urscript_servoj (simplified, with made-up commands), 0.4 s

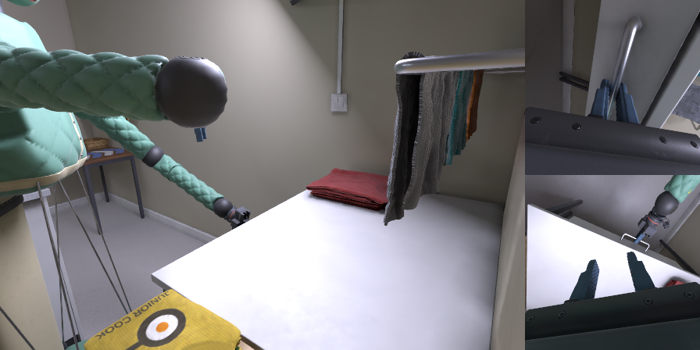R joints 82 29 -82 126 82 -99 109, 568 23 1133, 8 -2 -100, 22 98 0, 43. L joints 29 41 -68 90 -3 3 -43, 751 88 710, 60 -74 -31, 20 -24 95, 12. Torso joints 796. Base. Camera 586 -991 1285, 17 94 -29, 98 -19 -4
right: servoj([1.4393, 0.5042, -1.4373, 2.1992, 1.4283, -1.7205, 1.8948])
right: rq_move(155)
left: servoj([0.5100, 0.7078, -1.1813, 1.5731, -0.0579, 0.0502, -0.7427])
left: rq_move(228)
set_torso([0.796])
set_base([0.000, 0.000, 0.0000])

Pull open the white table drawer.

right: servoj([1.4400, 0.5024, -1.4376, 2.2018, 1.4277, -1.7218, 1.8988])
left: servoj([0.4540, 0.7631, -1.1410, 1.6210, -0.0650, 0.0714, -0.7523])
left: rq_move(255)
set_base([0.000, 0.000, -0.0008])
